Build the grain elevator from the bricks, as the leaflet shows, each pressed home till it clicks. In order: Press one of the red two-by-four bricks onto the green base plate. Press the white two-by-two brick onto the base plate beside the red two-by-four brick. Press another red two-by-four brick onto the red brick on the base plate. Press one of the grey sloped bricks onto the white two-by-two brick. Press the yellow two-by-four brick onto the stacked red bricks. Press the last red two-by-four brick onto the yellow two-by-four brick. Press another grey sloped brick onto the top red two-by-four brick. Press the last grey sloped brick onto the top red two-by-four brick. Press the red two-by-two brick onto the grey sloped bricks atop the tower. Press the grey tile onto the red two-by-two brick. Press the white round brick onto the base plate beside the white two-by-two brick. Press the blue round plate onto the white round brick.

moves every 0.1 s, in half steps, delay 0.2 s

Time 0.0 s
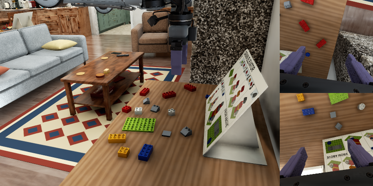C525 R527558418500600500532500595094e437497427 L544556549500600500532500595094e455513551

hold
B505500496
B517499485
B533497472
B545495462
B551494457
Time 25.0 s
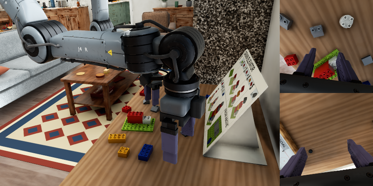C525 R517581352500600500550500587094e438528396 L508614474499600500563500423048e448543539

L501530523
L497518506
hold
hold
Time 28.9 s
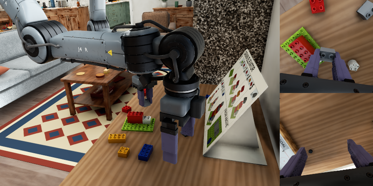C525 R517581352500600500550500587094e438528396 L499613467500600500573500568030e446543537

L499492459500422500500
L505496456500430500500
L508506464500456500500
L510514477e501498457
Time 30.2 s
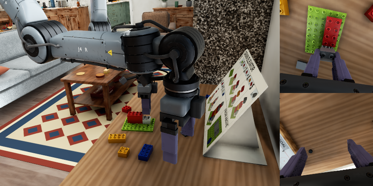C525 R517581352500600500550500587094e438528396 L500616455500600500517500599030e449544522

L496518499
L500514500
L500510500
L500508500
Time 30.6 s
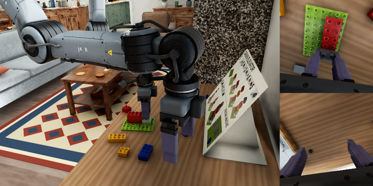C525 R517581352500600500550500587094e438528396 L500620455500600500517500599030e447543520

L500510500
L499512501
L497514503
L497514503
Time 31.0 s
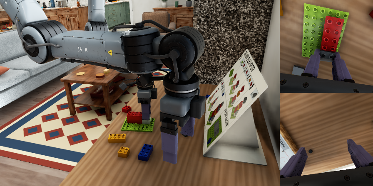C525 R517581352500600500550500587094e438528396 L500622455500600500517500599030e446543519

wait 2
L499506501
L500500500500500500510
L499500499500500500509
hold
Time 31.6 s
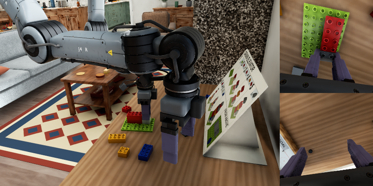C525 R517581352500600500550500587094e438528396 L500622455500600500517500599030e446543519

hold
L500496500500500500509
L501482501
L499464499500504500500
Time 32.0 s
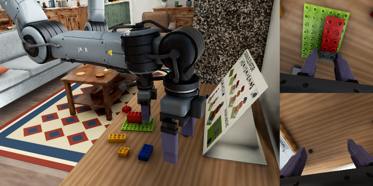C525 R517581352500600500550500587094e438528396 L500622455500600500516500599039e446543519

L491450489500520500500
L482444481500538500500
L476460476500560500500
L475480474500576500500
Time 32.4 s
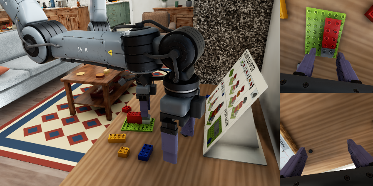C525 R517581352500600500550500587094e438528396 L498614453500600500527500596048e452544525

L475492474501582501500
L475496474501584501500
L476500476499584501500
L475502477499582501500
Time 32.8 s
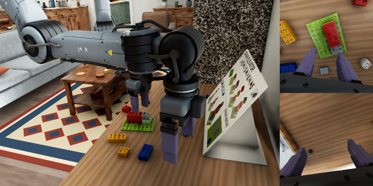C525 R517581352500600500550500587094e438528396 L493609448500600501575499566048e456544527

L475504477500582500500
L476504476500582500500
L479506476499582501500
L476506476499582501500
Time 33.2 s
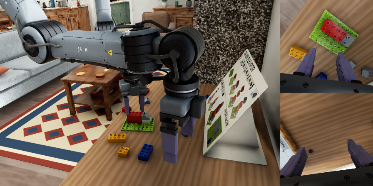C525 R517581352500600500550500587094e438528396 L487610443500600501600500508048e456544526

L476508476500582500500
L476510476500582500500
L478510477499582501500
L478510477499582501500
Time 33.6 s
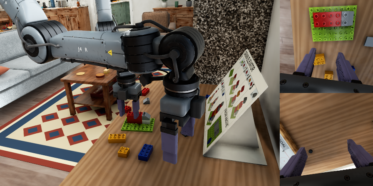C525 R517581352500600500550500587094e438528396 L482611438500600501585500448048e458544523

L478510477500582500500
L476512476499582499500
L472520472500578500500
L470526470500570500500
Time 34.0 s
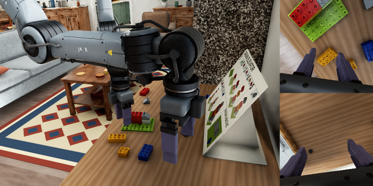C525 R517581352500600500550500587094e438528396 L477614432500600500537500407048e461543519

L476526476499542501500
L487526488499514501500
L494518497
hold
